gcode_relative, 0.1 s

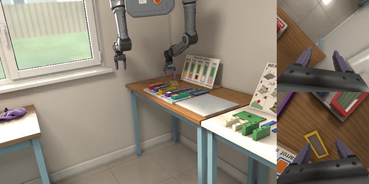R 374 -61 875, 0 0 -100, 1 100 0, 76. L 285 360 994, 0 0 -100, 18 98 0, 66. Base. Camera -1653 -278 1400, 92 24 -30, 22 -97 -9

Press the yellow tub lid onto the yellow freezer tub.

T1 G91 G1 X10.2 Y-8.3 Z-8.2 A0.0 B0.0 C3.8 S76.4
